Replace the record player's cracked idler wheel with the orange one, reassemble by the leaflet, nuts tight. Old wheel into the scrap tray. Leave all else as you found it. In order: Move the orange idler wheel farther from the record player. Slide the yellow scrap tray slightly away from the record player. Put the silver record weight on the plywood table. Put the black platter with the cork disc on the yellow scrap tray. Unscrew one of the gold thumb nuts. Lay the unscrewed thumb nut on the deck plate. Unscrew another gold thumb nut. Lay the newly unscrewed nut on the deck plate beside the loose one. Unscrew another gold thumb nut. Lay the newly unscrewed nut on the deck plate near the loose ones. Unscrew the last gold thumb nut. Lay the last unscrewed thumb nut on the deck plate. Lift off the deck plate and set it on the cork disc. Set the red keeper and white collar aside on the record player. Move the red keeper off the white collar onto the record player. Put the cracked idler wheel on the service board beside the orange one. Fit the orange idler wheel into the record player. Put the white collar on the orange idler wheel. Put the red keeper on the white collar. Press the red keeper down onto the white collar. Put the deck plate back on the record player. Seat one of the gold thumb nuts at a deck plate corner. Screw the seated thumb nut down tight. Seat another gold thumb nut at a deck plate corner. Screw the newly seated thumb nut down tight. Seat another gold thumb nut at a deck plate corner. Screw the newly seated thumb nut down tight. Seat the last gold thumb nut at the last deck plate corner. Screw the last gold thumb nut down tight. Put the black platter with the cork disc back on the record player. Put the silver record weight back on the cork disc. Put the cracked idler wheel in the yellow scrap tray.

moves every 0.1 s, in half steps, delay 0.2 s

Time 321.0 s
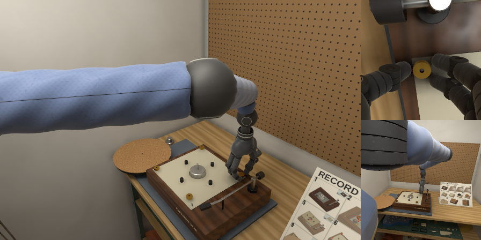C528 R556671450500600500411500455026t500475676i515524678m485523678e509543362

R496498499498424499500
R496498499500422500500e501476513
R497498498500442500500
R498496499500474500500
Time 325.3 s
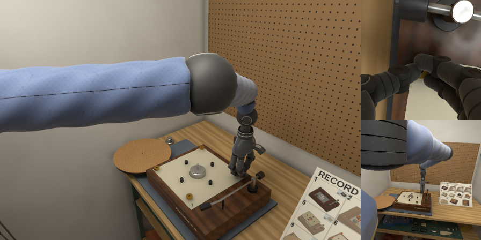C528 R557670449500600500421501438000t500489672i515500674m485514678e509541361

R494508501499522502500
R494508501499520502500
R497500501500498500500
hold
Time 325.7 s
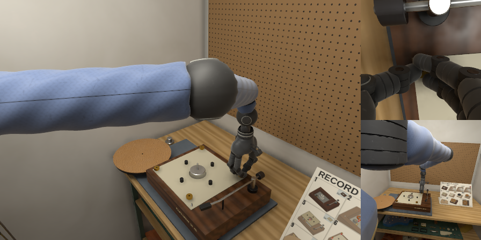C528 R557670449500600500410500457000t500490672i515499673m485513678e509543360

hold
Rt500514494i500492496
hold
R497498501
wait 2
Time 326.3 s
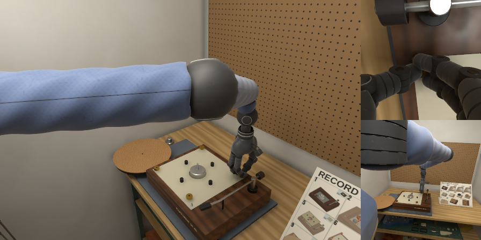C528 R557670449500600501411501455000t500490673i515499674m485513678e509543360

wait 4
Rt500513493i500493496
hold
Rt500510494i500496497m500481492
R497500501t500499499i500508501m500493496
R497500501498500499500t500484503i500524504m500509499
Rt500478504i500527505m500516500
R497498501t500480504i500530504m500517500
R496494499t500490502i500517502m500511501
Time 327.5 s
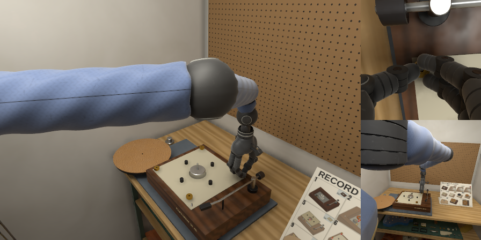C528 R557669449501600500411500455008t500483674i515510675m485516677e509543360

R496482499t500498500i500506500m500504500
R494466498500498500500i500499500
R478462490500494500500t500501500m500499500
R449476475500494500500
